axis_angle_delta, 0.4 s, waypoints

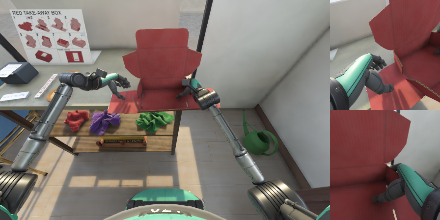R 614 -93 844, 44 48 -76, 88 -41 24, 82, tips 24 -1 125, 21 97 125, 5 96 125, -12 92 122, -28 92 108. L 572 193 873, 4 -45 -89, -99 12 -11, 62, tips 15 -8 124, 21 -85 125, 4 -84 125, -12 -85 122, -28 -88 110. Base. Head 0 45. Camera 133 -1 1287, 62 0 -79, 0 -100 0

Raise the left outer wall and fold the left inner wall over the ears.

right position: 0.1 0.1 -1.4; rotation: -0.94 -0.15 -0.31 1.4; gripper: 8.4; thumb: -0.9 -0.1 0.0; index: 0.0 -0.1 0.1; middle: -0.1 0.0 0.0; ring: 0.0 0.1 0.0; little: 0.0 0.2 -0.1
left position: -7.9 6.1 -0.2; rotation: -0.96 -0.04 0.27 17.5; gripper: 8.7; thumb: 0.0 1.2 0.0; index: 0.0 -1.3 0.0; middle: 0.0 -1.4 0.0; ring: 0.0 -1.3 0.0; little: 0.0 -1.0 -0.4
base: 0.0 0.0 0.0
